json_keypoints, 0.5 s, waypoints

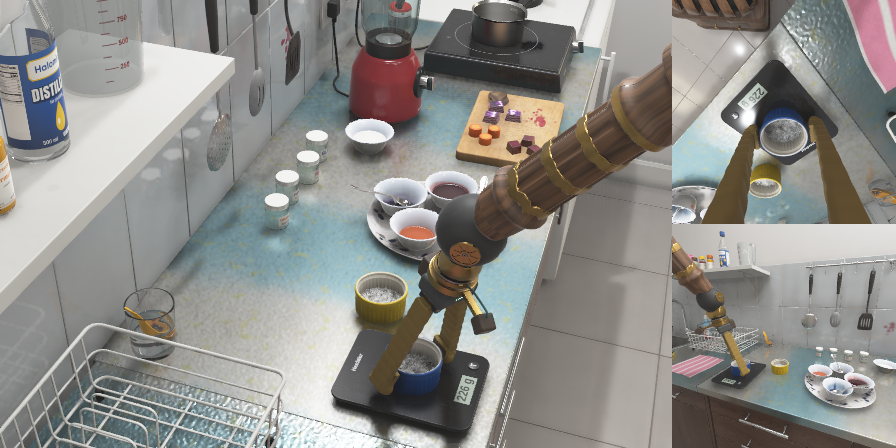R 577 341 907, 27 5 -96, -17 98 0, 100. Camera -357 951 1951, 73 -37 -58, -44 -90 2
{"arm": {"points": [544.1, 335.0, 1022.6, 587.2, 281.4, 907.4, 566.5, 399.8, 907.2]}}

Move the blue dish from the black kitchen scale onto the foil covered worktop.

{"arm": {"points": [544.1, 335.0, 1022.6, 585.0, 293.7, 907.3, 568.6, 387.5, 907.2]}}
